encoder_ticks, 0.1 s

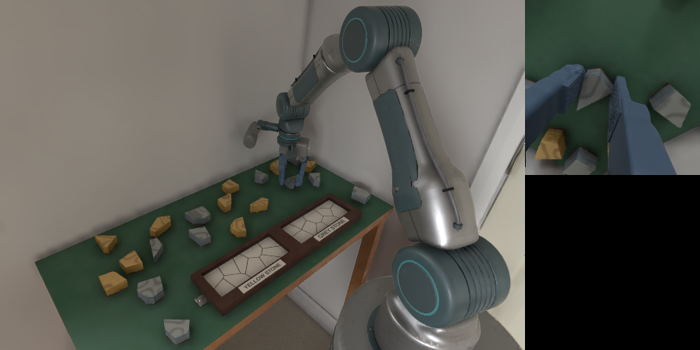R joints 37 39 96 1 44 35, 498 -345 24, 1 0 -100, 95 31 1, 33. Torso joints 74. Base. Camera 98 477 643, 42 -72 -55, -84 -53 5
2464,2488,3145,2054,2553,2447,33,74,0,0,2048

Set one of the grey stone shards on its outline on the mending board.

2464,2473,3143,2054,2571,2435,25,74,0,0,2048
